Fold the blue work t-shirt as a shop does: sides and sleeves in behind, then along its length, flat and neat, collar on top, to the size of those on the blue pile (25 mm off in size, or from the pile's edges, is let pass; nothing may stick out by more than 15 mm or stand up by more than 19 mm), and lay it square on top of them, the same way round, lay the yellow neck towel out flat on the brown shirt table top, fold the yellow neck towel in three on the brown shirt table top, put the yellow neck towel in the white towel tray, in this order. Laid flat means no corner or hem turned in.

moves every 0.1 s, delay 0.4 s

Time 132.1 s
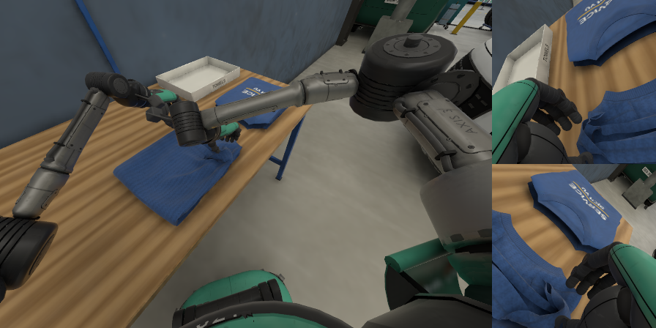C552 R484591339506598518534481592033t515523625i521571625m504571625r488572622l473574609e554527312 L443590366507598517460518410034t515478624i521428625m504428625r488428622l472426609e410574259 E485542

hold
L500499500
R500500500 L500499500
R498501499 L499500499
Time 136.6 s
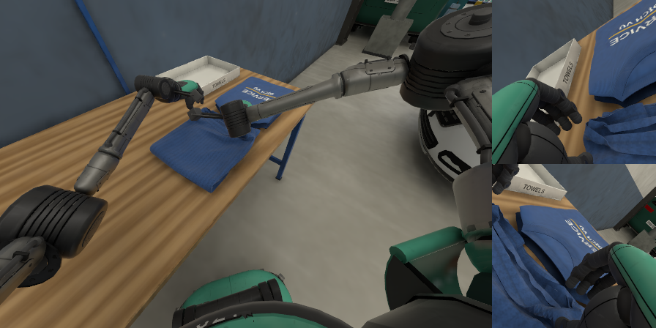C552 R498592363504594534510466593034t514522625i521571625m504571625r488572622l473574609e571520309 L457591390509594533477534409034t515478624i521428625m504428625r488428622l472426609e430569272 E485542

R491497485498500500500 L492497484498500501500e486505490
R489498482 L490498481e481503489
R488498481497500501500 L490497479497500501500e481504488
R488499480497500501500 L490499478497500500500e483507487
R488499480497500500500 L489500479497500500500
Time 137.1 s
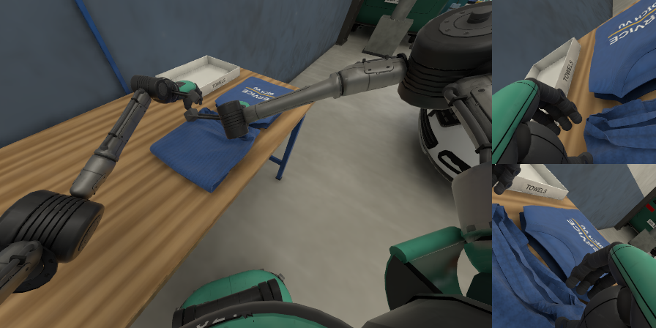C552 R496592359504594533510467594034t514522625i521571625m504571625r488572622l473574609e569519310 L456591386508594532477533408034t515478624i521428625m504428625r488428622l472426609e425572269 E485542

R488499480497500500500 L489499480497500500500
R488499480 L489499480497500501500
R488500479498500500500 L489499479497500501500
R487501479497500500500 L488501479
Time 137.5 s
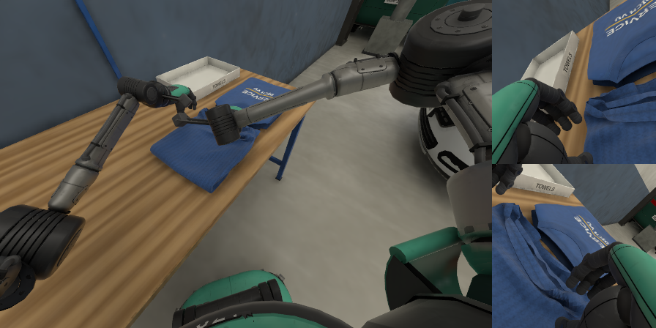C552 R491592351503596529511471595034t514522625i521571625m504571625r488572622l473574609e565519311 L451590378507596528476529407034t515478624i521428625m504428625r488428622l472426609e418575263 E485542

R487502478 L487503478498500500500
R487504477498500500500 L486504477498500500500
R486506477498499500500 L486505477498500501500
R487508478498500500500 L487507478498500501500
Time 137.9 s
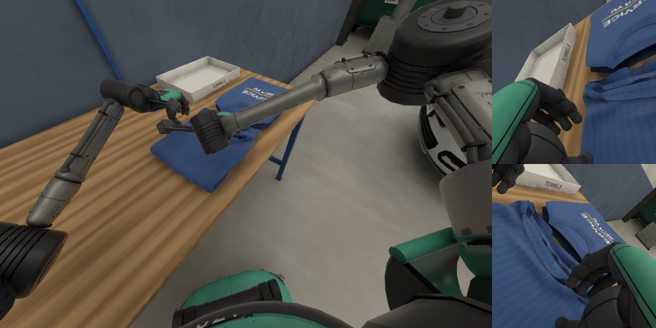C552 R486592342503597526511474596034t514522625i521571625m504571625r488572622l473574609e560519311 L446590369506597525476525406034t515478624i521428625m504428625r488428622l472426609e412577257 E485542

R490509482498500500500 L489508482497500500500
R492510486498500500500 L491510486
R494515491498500501500 L495516491498501501500
R496520494497500501500 L497521494497500501500
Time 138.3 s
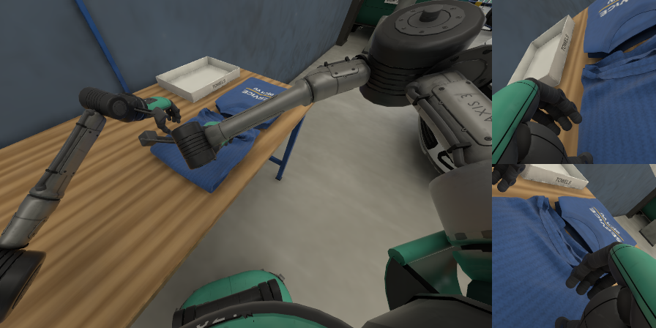C552 R480594333503597523510477597034t514522625i521571625m504571625r488572622l473574609e553521312 L440592359505597523476523406034t515478624i521428625m504428625r488428622l472426609e406580249 E485542

R497522496 L498522496497500500500
R497520496498500500500 L497519496498500500500
R495512493 L495512492
R492504488 L492504488
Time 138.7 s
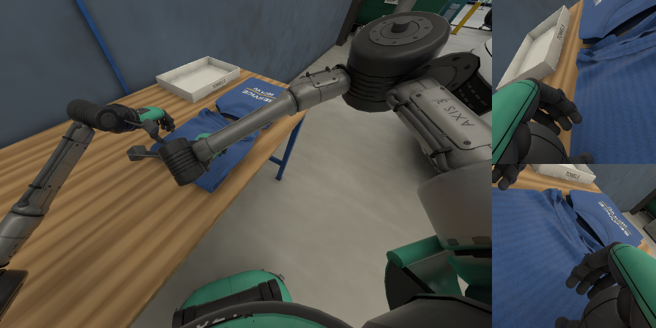C552 R477599327502598520511480597034t514522625i521571625m504571625r488572622l473574609e549525312 L437598353505598519475520405034t515478624i521428625m504428625r488428622l472426609e404582244 E485542

R489500482 L488500483
R486500479t501499499 L486500479
R484500477 L484500477
R484500476 L484500477499500500500
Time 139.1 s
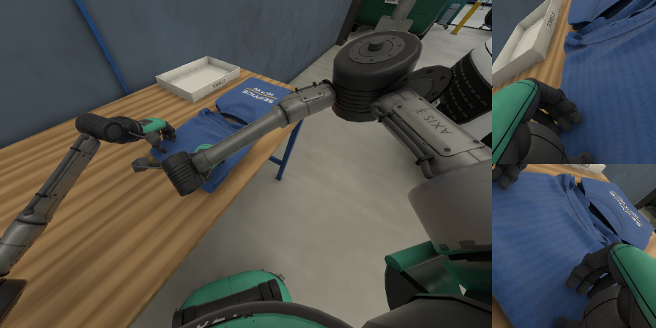C552 R475606324502598518511482598034t514523625i521571625m504571625r488572622l473574609e545528312 L435605351505598517476518405033t515477624i521428625m504428625r488428622l472426609e403583240 E485542

R485500476 L484500477t500502501
R485500477t501498501 L484500477t500503501
R483500476 L483500476
R482500475e480514493 L482500475
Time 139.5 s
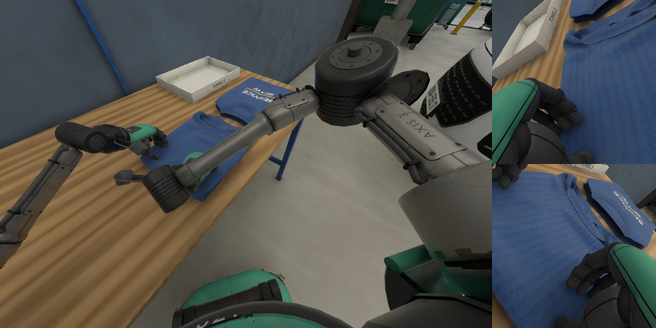C552 R469606316502598518511482598033t515523624i521571625m504571625r488572622l473574609e537530310 L429605342504598517476518405033t515476624i521428625m504428625r488428622l472426609e397582231 E485542

R484500476e484522493 L483501476
R486500479e487523493 L486501479
R490500485e491517495 L490500485t499503500
R494499492499500500500e496513497 L494499491
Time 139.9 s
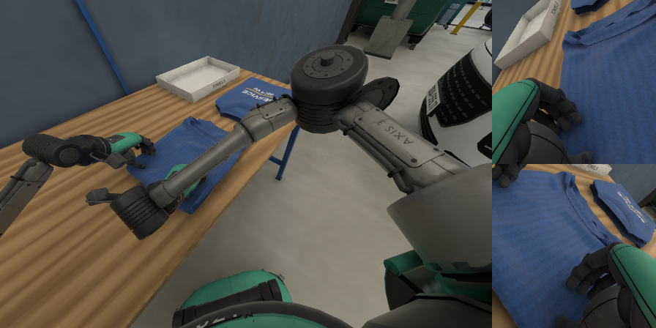C552 R462606305502598518511482598034t515523624i521571625m504571625r488572622l473574609e528534308 L422605332504599517476517405034t515477625i521428625m504429625r488428622l472426609e391579220 E485542

R497493497e503510500 L497492497499500500500
R500486500498500500500e507509502 L500485500498500501500
R501480500t500499500e508507503 L501479501498500501500
R501477501499500501500t499500500e506500503 L501477501t500499500
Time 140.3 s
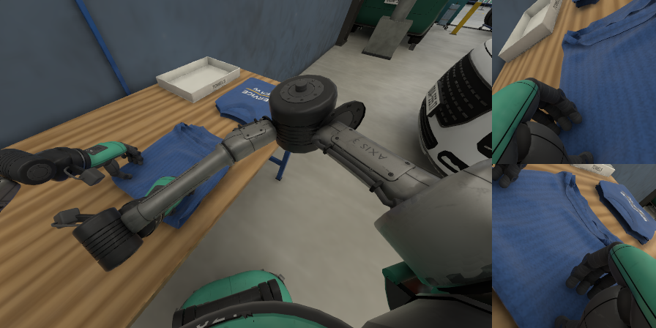C552 R456606298502598518511482598034t515523624i521571625m504571625r488572622l473574609e524541305 L417604324504599517476517405034t515477625i521428625m504429625r488428622l472426609e388575212 E485542

R501479501499500501500e504491503 L500478501499500500500
R501484501e502488502 L501484501t500498500
R500491500t500501500e500492501 L501491501
hold
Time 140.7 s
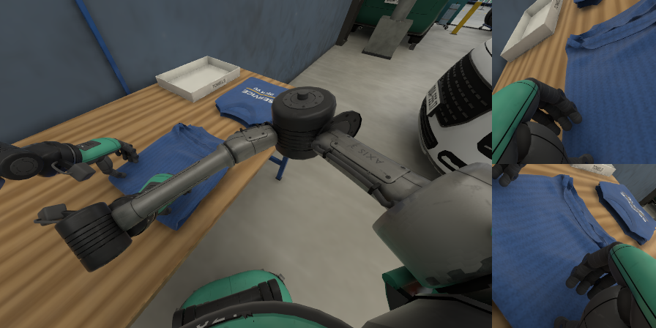C552 R456599297502599515511485598035t516521625i521571625m504571625r488572622l473574609e526543306 L417598323503599514476515404036t515480625i521428625m504429625r488428622l472426609e386573215 E485542

hold
hold
R503500504t500503500i500497500m500498500r500497500l500497500 L503500503t500496500i500502500m500503500r500503500l500503500
R505500509t500505500i500495500m500492500r500494500l500495500e506490503 L506500508t500494500i500508500m500508500r500508500l500505500
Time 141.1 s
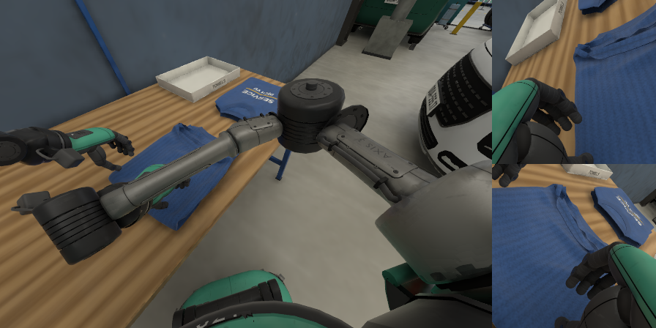C552 R456594297501599514511486598034t515522624i521571625m504571625r488572622l473574609e527540307 L417592324503599514476514404034t515478625i521428625m504429625r488428622l472426609e386572217 E485542

R508500514501501499500t500505500i500495500m500490500l500495500e508482504 L509500514501501500500t500494500i500510500m500505500r500505500l500505500
R511500518502501499500t500505500i500495500m500495500r500494500l500495500e509479504 L511501518502502500500t500495500i500504500m500505500r500505500l500505500
R513501520503501500500t500505500i500495500m500497500r500495500l500495500e512479505 L514501520503502499500t500495500i500504500m500504500r500504500l500505500
R515501522502502500500t500504500i500495500l500495500e515479505 L515501522503501499500t501490497i499504499m500503499l500504500
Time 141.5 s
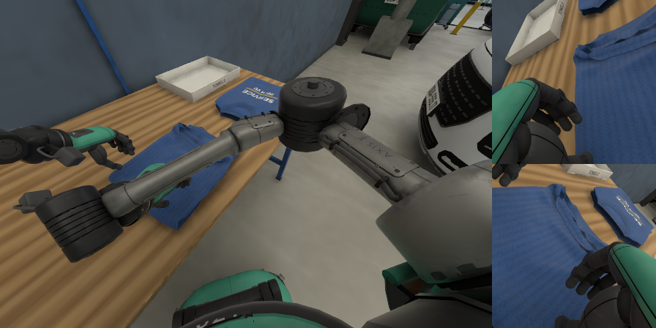C552 R457594299501599514511486598029t515525624i521569625m504569625r488569622l473571609e528539308 L418592325504599514476514404029t515475625i521431625m504432625r488431622l472429609e387573219 E485542

R515500523502502500500t500504499i500497499m500498500l500497500e513480503 L515500523503501499500t500498500i500502500m500502500
R515499524503502500500t501513496i500493498m500495499e515485503 L515500523503501500500t500493498i500503499m500502499
R514500523t500502500i500498500m500499500 L515501523503501500500t501485495i500507498m500504499
R514500523502501499500t500506498i500496499m500499499 L515500524503502499500t500498500i500501500m500501500
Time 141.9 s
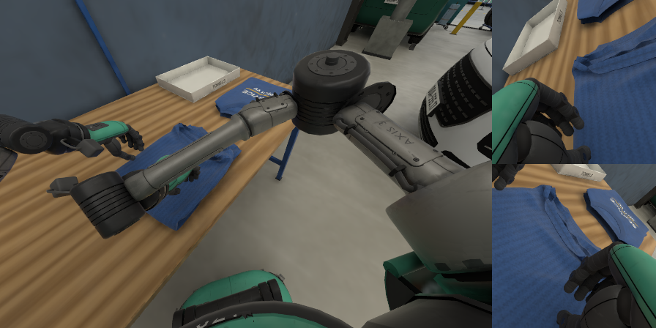C552 R463595308502598518513482598017t515531625i521563626m504562625r488562622l472565609e533530309 L424593334505599517474517405015t515468624i521438625m504438625r488437622l472435609e391576227 E485542

R515501524503501499500t499494502i500503501m500502501 L516501523502502499500t500507502i500497501m500499501
R515501524503502500500 L515501523503501500500
R513500521503502500500 L514501521503501499500
R512500519 L512500518502501499500
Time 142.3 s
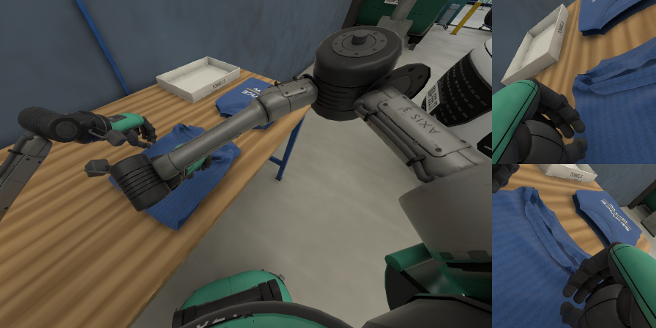C551 R469595318503598521515479597007t516537623i521558625m504560625r488562622l472564609e540526311 L430594344506598520472521406000t516456621i521443624m504441624r488438622l472436609e396579236 E485542

R509500515502501500500 L510500514502501500500
R507500510 L507499510
R503500505 L504500505
hold
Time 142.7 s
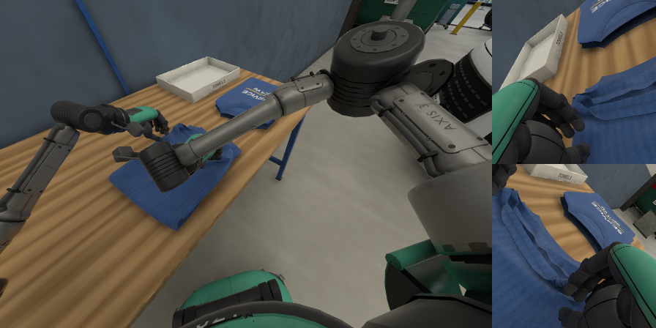C552 R475595328504597524517475595013t515533624i521561625m504561626r488562622l472564609e546525312 L436594354508597523470524408013t515467624i521439625m504439625r488438622l472436609e402579244 E485542

hold
hold
R504504497500506500500 L501504498500499500500
R508509495500512500500 L503508497500498500500
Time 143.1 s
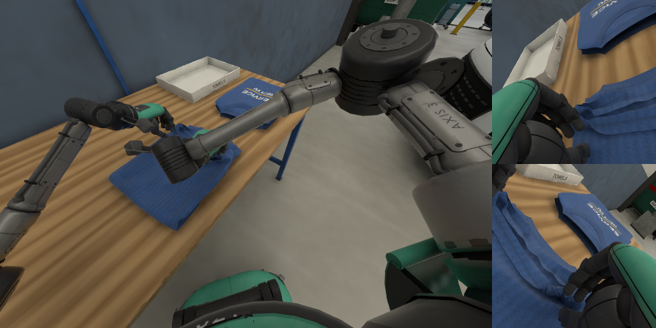C551 R476595331504597525517474595013t515533624i521561625m504561626r488562622l472564609e548524312 L438594357508597524470525408014t515467624i521439625m504439625r488438622l472436609e403579246 E485542

R510511495500514499500 L504510497500498500500
R509509496500513499500 L504509497500498499500
R505506497500508500500 L502506498
R502502498
L500500500
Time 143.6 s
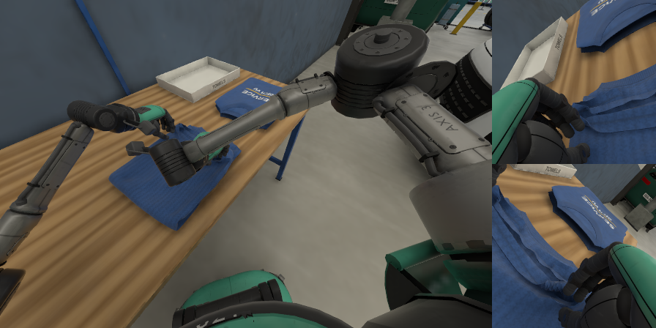C551 R479598329507597525528474593013t515533624i521561625m504561626r488562622l472564609e545527312 L438596356507597524471525408014t515467624i521439625m504439625r488438622l472436609e404581245 E485542

hold
R500501500 L500501500
R500508500 L500508500
R500515500 L500515500
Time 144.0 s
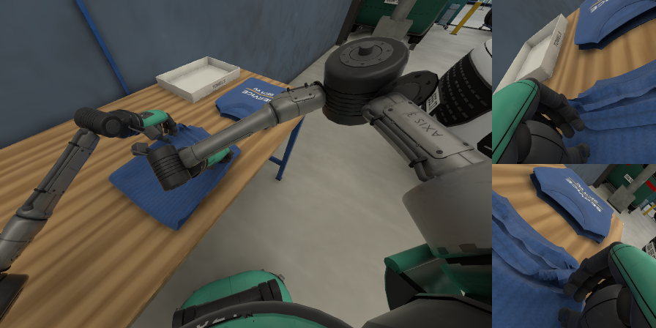C551 R481600328510597524536474589013t515533624i521561625m504561626r488562622l472564609e544529312 L439599355508597524473525407014t515467624i521439625m504439625r488438622l472436609e404582244 E485542

R500519500 L500519500
R500517500 L500517499
R500511500 L500511499
R500504500
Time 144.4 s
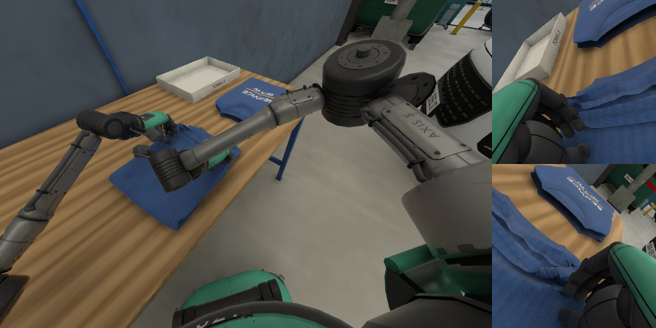C551 R481603328510597524536474589013t515533624i521561625m504561626r488562622l472564609e543531312 L439602355508597524473525407014t515467624i521439625m504439625r488438622l472436609e405583244 E485542

Lt500501500
Rt501497501
Lt499503501
hold
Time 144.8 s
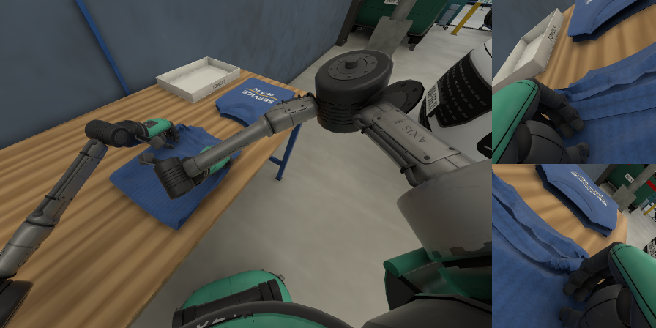C551 R480608329510597524536474589012t514534624i521561625m504561626r488562622l472564609e542533312 L439606356507597524473526407012t515466624i521439625m504439625r488438622l472436609e405584243 E485542

Rt501496501
Lt500503501
R501503502499500500500t501492501i500503500m500503500r500503500l500503500 L500503501499500501500t500508501i500496500m500496500r500497500l500497500
R501503504495500502500t502485501i500509500m500509500r500509500l500509500 L501503503495500502500t500515501i500491500m500491500r500491500l500491500
R502503505491500503500t502478500i500514500m500514500r500513500l500513500 L502504505491500503500t500523500i500486500m500486500r500486500l500487500
R502503506492500503500t502470500i500517500m500516500r500512500l500517500 L502504506492500502500t500530499i500483500m500483500r500487500l500483500
R501503504495500502500t502464498i500518500m500519500r500516500l500517500 L501504504494500501500t501536497i500482500m500482500r500486500l500482500
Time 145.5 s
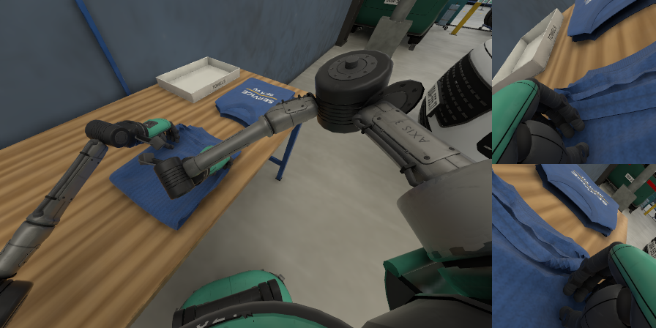C551 R481608329509597524536474590013t515533624i521561625m504562626r488562622l472564609e543533312 L439606356507597524473525407014t515467624i521438625m504438625r488437622l472435609e405584243 E485542

R501503502497500501500t502460496i500518500m500524499r500519500l501514499 L500504502496500501500t501539495i500482500m500482500r500484500l501486499
R501504502498500500500t502458493i500518500m500528498r500520500l501513497 L500505502497500501500t502539493i500483500m500482500r500482500l501489497
R501504503498500500500t502462489i500518499m500528496r500518499l500512495 L500505503498500501500t503534490i500483499m500481499r500482500l500487494
R501504503498500500500t502473488m500514499r500515499l499512494 L500504503498500500500t502524490i500487499m500485500r500484500l500490495
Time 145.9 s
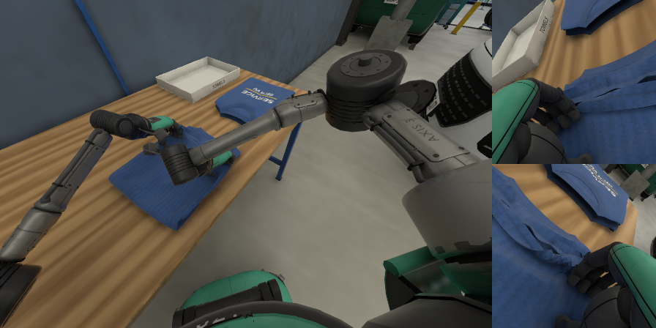C551 R481608330505599514537485592049t516515624i521580625m504579626r488578622l472584609e547532312 L440606357504599514472515405053t515488624i521419625m504419625r488422622l472415610e407581249 E485542

R501502503499500501500t501487492i500507499m500502501 L501502503499500500500t501512493i500492499r500489500
R501499503t500497498i500504499m500496502r500505500 L501500503499500500500t500502498m500497500l499494497
R501499503499500500500t498504503m500496502l499505497 L501499503t500496502
R502499503499500500500t498509506m500498501 L501499503499500501500t499491506
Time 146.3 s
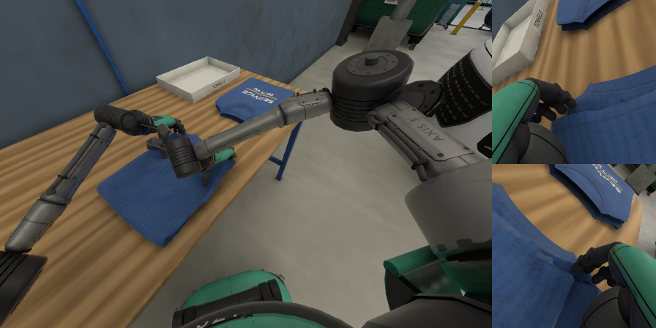C552 R482608331504599510538489592096t518470615i521602625m504611623r488602622l473598606e549533312 L440607358503599510472510405096t517530615i521397625m504397625r487399622l473401605e408580251 E485542

R502500503t497515508 L501500503t499488507
R501500503499500501500t497515507 L501500504t499487506
R501500504t498515506 L501500504500500500500t499489504
R502500504t499514505 L501500503499500500500t499489504
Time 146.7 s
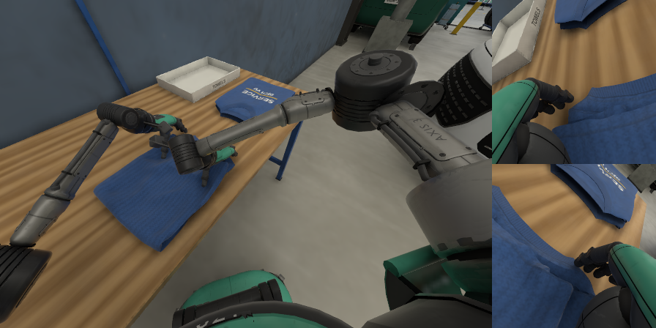C551 R482609332504600509538491592096t517471615i521606624m504607625r488607622l472601604e551533313 L441607360503600508472509404096t517529615i521394624m504394625r487393622l472396602e410579254 E485542

R502500504500500500500t500512504 L501501503t499491503
R502501503t500510503 L501501504t499491503
R501501503499500500500t500508502 L501501504500500500500t500492502
R501502504 L501501504t500492502
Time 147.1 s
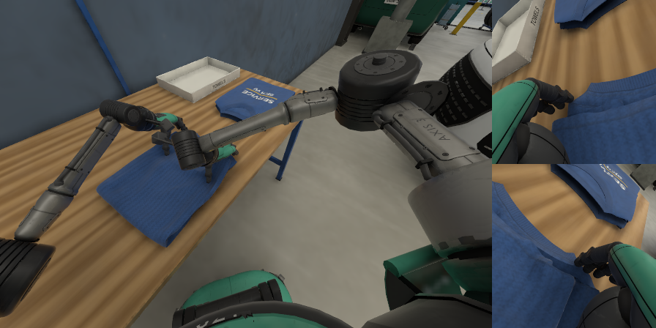C551 R483608334503600507538492592096t515484622i521606624m504607625r488607622l472601604e552532313 L441607361502600507472507404096t515517621i521394624m504394625r487393622l472395602e411578256 E485542

R502502504 L501501504500500500500t500493502
R502501504t500503501 L501501504t500494502
R502501504 L501501504500500500500
R502502504500500500500t500502501 L501502504
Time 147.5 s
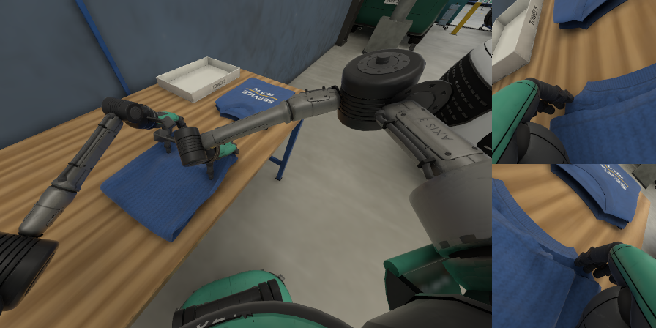C551 R483608335502600506538494592096t515491624i521606624m504607625r488607622l472601604e553532313 L441607362502600506472506404096t515511623i521394624m504394625r487393622l472395602e412577257 E485542

R502502504 L501502504t501495501
R502501503t501502500 L501501504500500500500
R502501503 L501501504
R501501504500500500500 L501501504t501496501
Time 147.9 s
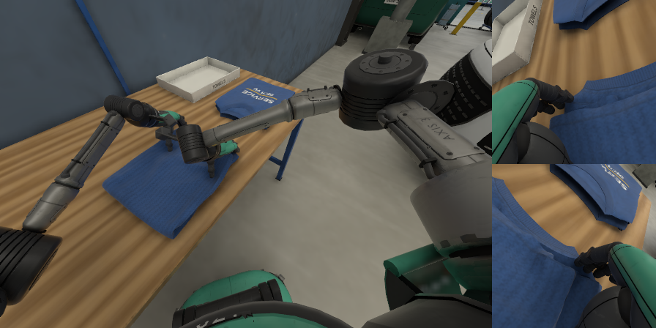C551 R484608337502600506538494592096t515490624i521606624m504607625r488607622l472601604e554532313 L442607364502600505472505404096t515510624i521394624m504394625r487393622l472395602e413577259 E485542

R501501504t500502501 L501501504t500497501
R501501503 L501501503500500500500
R502501503500500500500 L501501503t500497500
R502501503t500502501 L500501503
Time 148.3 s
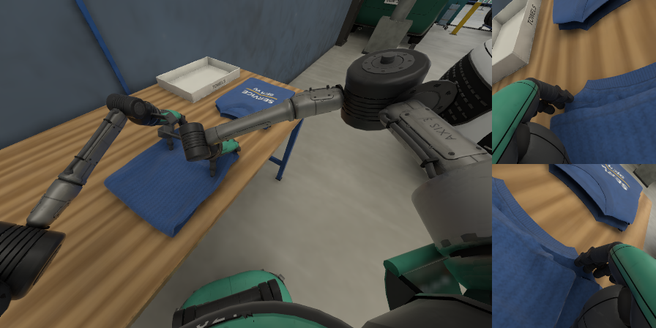C551 R484608338502600505538495592096t515489623i521606624m504607625r488607622l472601604e554532313 L442607365502600504472505404096t515509624i521394624m504394625r487393622l472395602e414576260 E485542

L500501503
Lt500498500
Lt500499500
L500501500
